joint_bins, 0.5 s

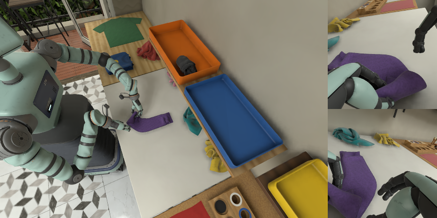R joints 25 22 -48 128 32 -125 145, 403 -61 848, 25 38 -89, 80 -60 -2, 39, tips 13 14 104, 18 65 105, 3 66 105. L joints 50 36 -52 94 86 -70 48, 453 22 815, -42 -26 -87, -79 58 20, 7, tips 12 -28 105, 18 -47 105, 3 -48 105. Torso joints 244. Base. Camera 586 -464 1696, 6 50 -86, 100 -10 1

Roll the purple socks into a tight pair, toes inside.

139 131 75 116 56 119 144 130 128 128 128 128 128 128 128 129 128 171 106 104 71 192 68 156 14 128 128 128 128 128 128 128 128 128 128 128 128 128
